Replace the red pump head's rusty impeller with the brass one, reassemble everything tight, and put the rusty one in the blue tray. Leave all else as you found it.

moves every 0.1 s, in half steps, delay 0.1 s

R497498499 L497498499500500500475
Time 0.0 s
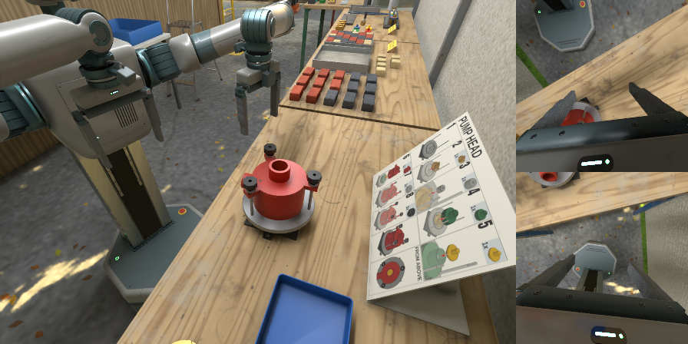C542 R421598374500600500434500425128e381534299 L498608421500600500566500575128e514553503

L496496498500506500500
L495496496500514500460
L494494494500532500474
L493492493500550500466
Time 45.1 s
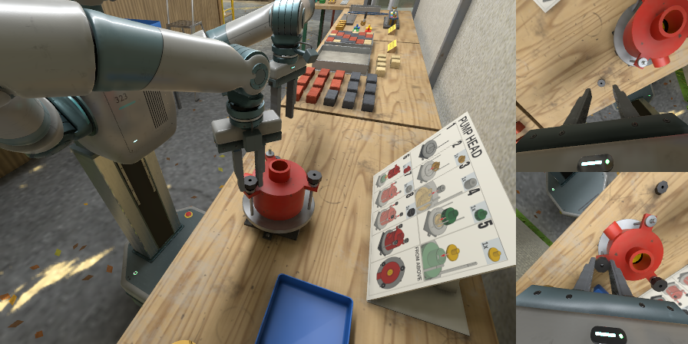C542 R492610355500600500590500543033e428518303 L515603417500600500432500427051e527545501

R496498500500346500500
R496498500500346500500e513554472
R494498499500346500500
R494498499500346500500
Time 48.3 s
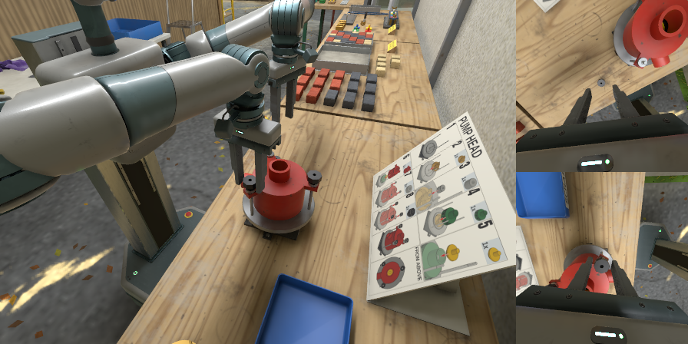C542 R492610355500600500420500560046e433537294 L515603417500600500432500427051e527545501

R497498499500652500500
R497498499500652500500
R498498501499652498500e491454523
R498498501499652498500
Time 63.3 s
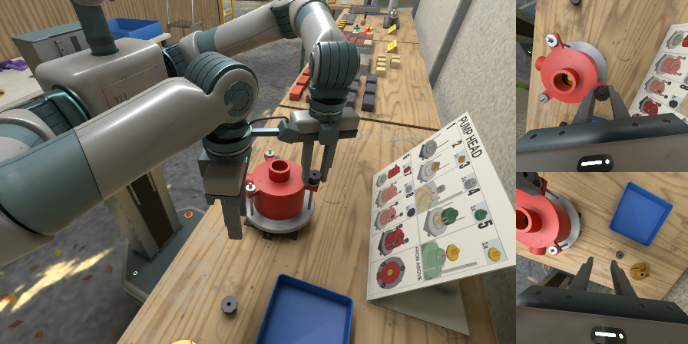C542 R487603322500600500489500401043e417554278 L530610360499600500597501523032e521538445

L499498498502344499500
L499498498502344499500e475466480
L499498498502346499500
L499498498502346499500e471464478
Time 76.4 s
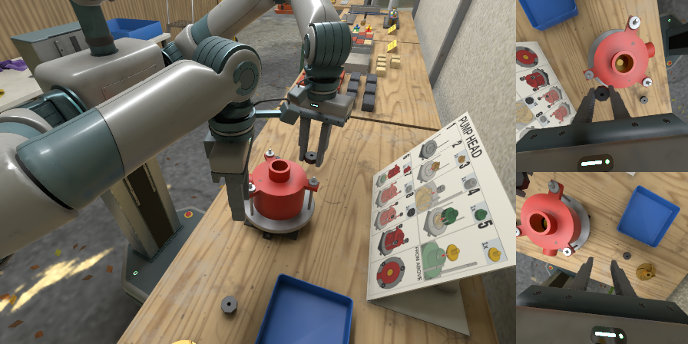C542 R489601333500600500489500401043e422552281 L529607374500600500416500554032e513518454

R515500619e571480554 L494566645
R511518598 L493576640e530530616
R507536574 L494586635e537554616
R504552543 L492598624e542574609
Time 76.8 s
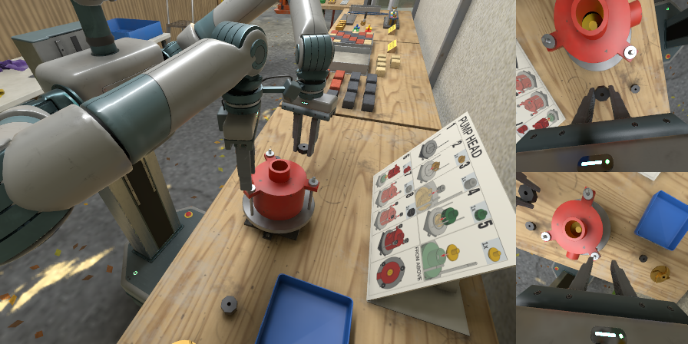C542 R491602352500600499489499401043e434548290 L528618398500600499416501554032e516518475

R501562521 L494606611e544594600
R499554506 L493606585e544604579
R498540501 L496600560e538598552
R497520499 L496584534
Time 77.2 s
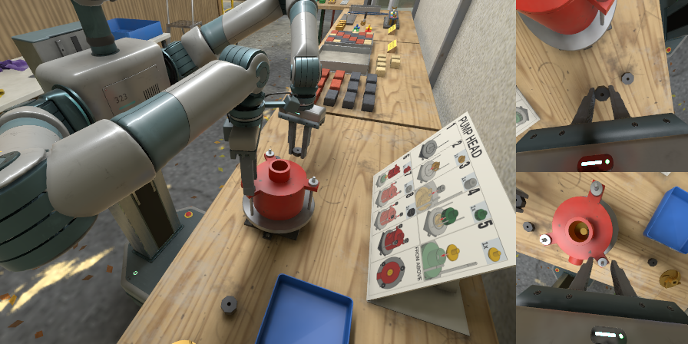C542 R492611356500600500489500401043e438552291 L528636416500600500416500554032e523532493

R497508499500500500460 L496566517
R496500498500500500460 L496546505
R496498500500500500463 L498532501e513534494
Le509526496
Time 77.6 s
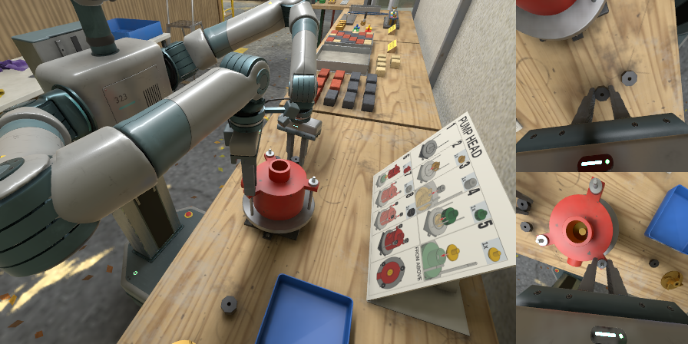C542 R492613355500600500489500401022e438554291 L528648419500600500416500554032e527542496

L498506501500500500516
L498502501
hold
hold
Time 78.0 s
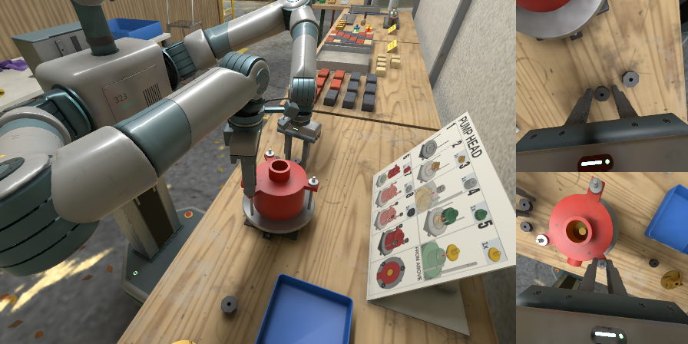C542 R492613355500600500489500401022e438554291 L528650419500600500416500554048e528545496

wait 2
R498490501 L497488499
R498478501 L497478499
R498460501 L497456499
R497448499 L496436498
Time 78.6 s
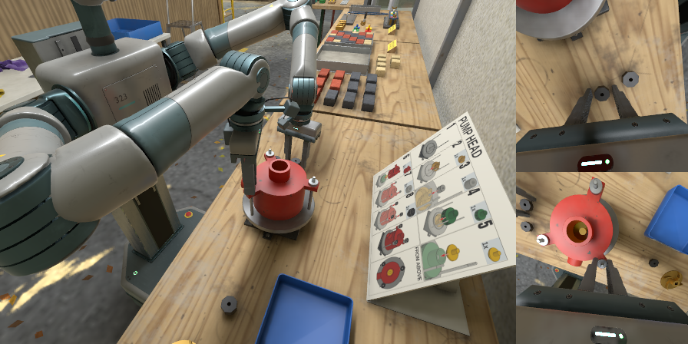C542 R492612355500600500489500401022e438553291 L528648419500600500416500554048e527545496

R499450487 L489414486500504500500
R499462469 L478400474500510500500
R499488443 L463388455500516500500e479440468
R500514419 L452382441500520500496
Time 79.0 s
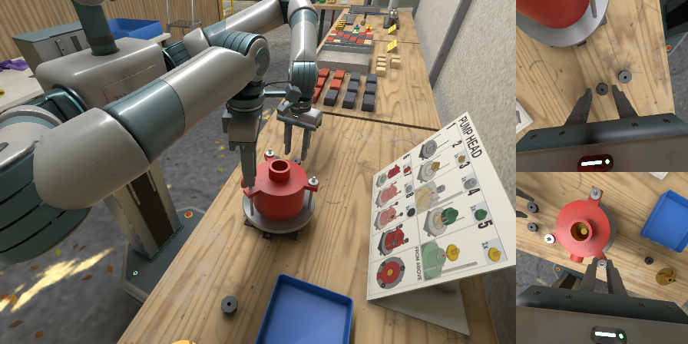C542 R492604354500600500489500401022e436550291 L526636417500600500417500556048e525539497

R501544399 L444382429502522499500
R502570389 L440384422500522500500
R503594394e451564453 L436394420500522500500
R503612405e458568461 L436406420500522500500
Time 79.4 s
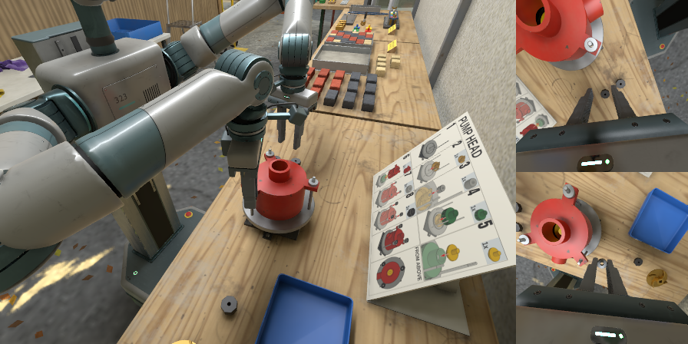C542 R493610339500600500489500401022e429556284 L518616406500600500424500565044e521527489

R502622425e465570468 L438426426500520500500
R499628443e476570477 L445450433500516500500
R499620462 L457484449500510500500
R499604479 L469514463498508501500
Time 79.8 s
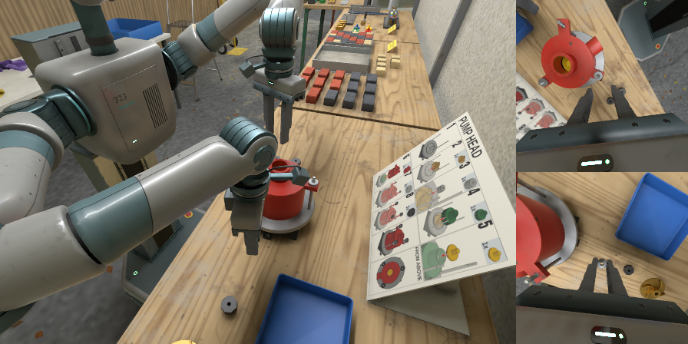C542 R494630324500600500489500401022e423567278 L508603393501600500432500574044e517520476

R499580491 L483542480e509516466
R499560498 L491558494
R499542503 L496554500
R499528503 L497540502500500500500
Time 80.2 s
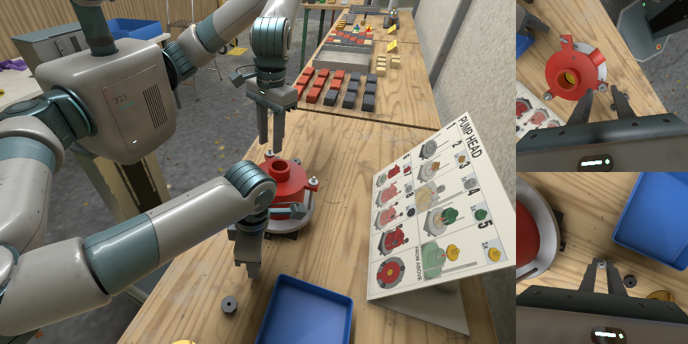C542 R494646321500600500489500401022e421575277 L504608388500600500435500576044e517521470

R499514503 L498520501
R499504503500500500518 L499508503500500500460
L499502503500500500460
L499500503500500500471
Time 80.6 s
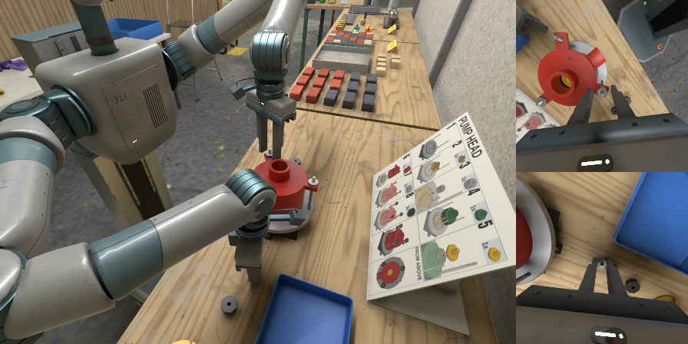C542 R494649321500600500489500401024e421577277 L504613388500600500435500576029e519523469

hold
R498498501
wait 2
R498490501 L498490501
R499478503 L498480501
R499456503 L498460501
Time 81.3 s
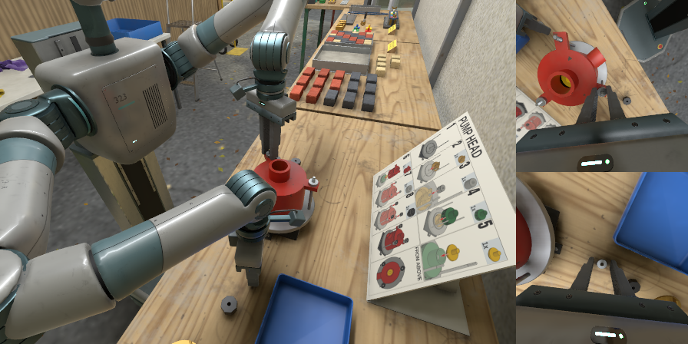C542 R494650321500600500489500401040e422578277 L504613388500600500435500576022e519523469

R500434504 L498448504
R505408508500504500500 L495450515
R510388515500506500503 L490462533
R521372525500508500500 L482488557
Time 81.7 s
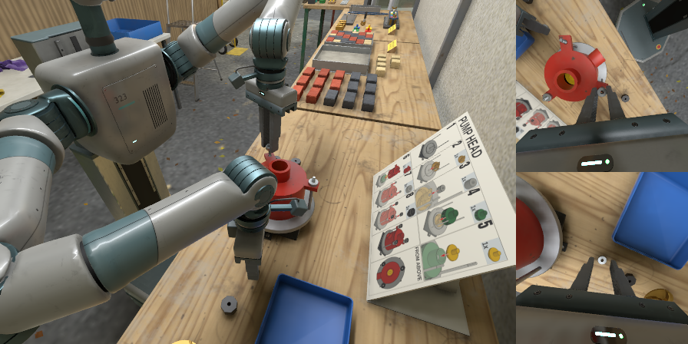C542 R494640322500600500489500401040e422573277 L504606388500600500435500576021e517520471

R531366537500508500500 L476512577500502500500e502500563
R545368552500508500500 L469544596e507512574
R556376564500510500500 L468570604e513524575
R568390575500510500500 L466594603501502502500
